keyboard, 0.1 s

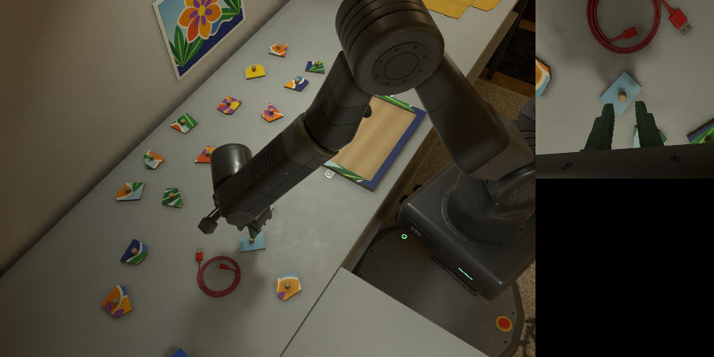R -110 872 449, 0 100 0, -82 0 58, 24. Base. Camera 937, -6 83 55, 100 8 0

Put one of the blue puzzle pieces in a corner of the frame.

> d1 f9
